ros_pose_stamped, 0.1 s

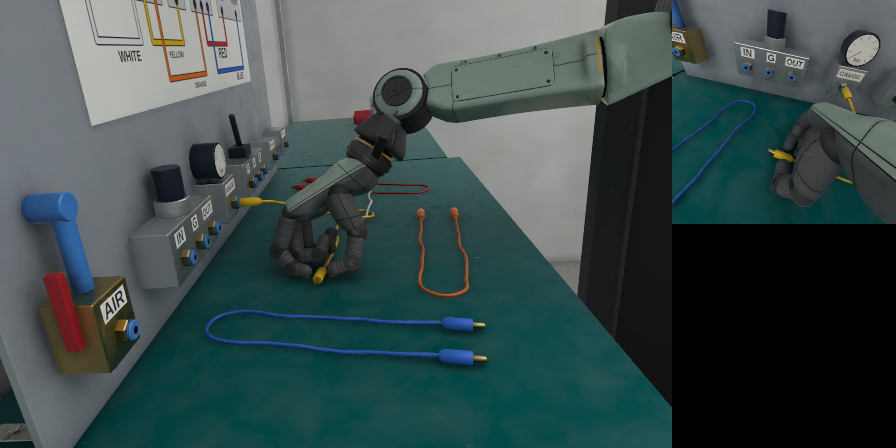R 367 -288 -2, 29 28 -91, 57 -82 -7, 8, tips 23 37 128, 24 76 129, 8 52 89, -13 48 80. Base. Camera 721 157 280, -62 -71 -34, -73 68 -8
pose: {position: {x: 0.3670, y: -0.2882, z: -0.0021}, orientation: {x: -0.935, y: -0.285, z: -0.186, w: 0.095}}
gripper: {position: 0.0078}
thumb: {thumb_x: 0.0226, thumb_y: 0.0371, thumb_z: 0.1281}
index: {index_x: 0.0237, index_y: 0.0760, index_z: 0.1291}
middle: {middle_x: 0.0081, middle_y: 0.0519, middle_z: 0.0893}
ring: {ring_x: -0.0134, ring_y: 0.0482, ring_z: 0.0797}
base: {forward: 0.0000, left: 0.0000, turn_left: 0.000}

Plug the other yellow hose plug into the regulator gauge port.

pose: {position: {x: 0.3666, y: -0.2871, z: -0.0038}, orientation: {x: -0.935, y: -0.284, z: -0.187, w: 0.097}}
gripper: {position: 0.0000}
thumb: {thumb_x: 0.0236, thumb_y: 0.0501, thumb_z: 0.1221}
index: {index_x: 0.0258, index_y: 0.0630, index_z: 0.1242}
middle: {middle_x: 0.0081, middle_y: 0.0509, middle_z: 0.0856}
ring: {ring_x: -0.0134, ring_y: 0.0481, ring_z: 0.0757}
